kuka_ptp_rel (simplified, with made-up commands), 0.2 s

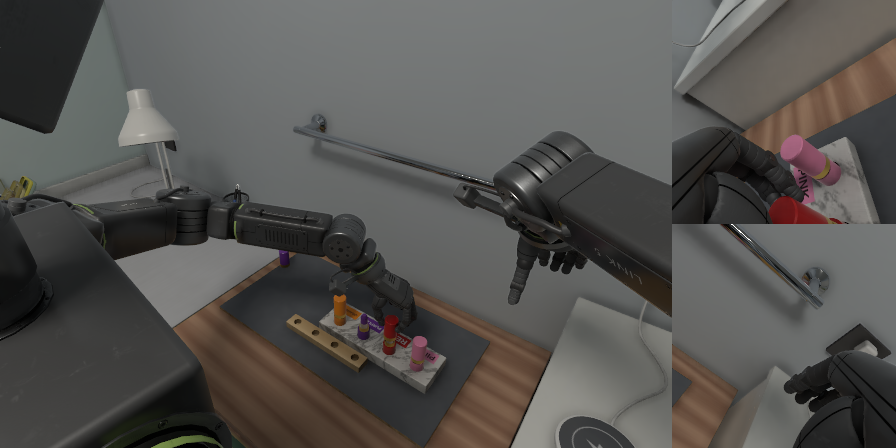R joints 120 49 -110 112 -104 69 -113, 541 -174 1133, 0 0 -100, 100 0 0, 81, tips 13 -10 103, 18 89 104, 3 90 105, -11 90 102, -24 88 86. L joints 63 33 -78 91 67 -50 -4, 545 39 892, 4 3 -100, -50 87 1, 20, tips 12 -20 104, 20 -52 105, 5 -54 105, -9 -36 47, -18 -35 43. Torso joints 757. Base. Camera 79 -296 1478, 58 61 -54, 72 -70 -1

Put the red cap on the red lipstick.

L: PTP_REL {A1 -0.69, A2 -0.28, A3 -0.21, A4 -0.76, A5 -0.36, A6 0.77, A7 -0.42}
L: GRIP(4.7)
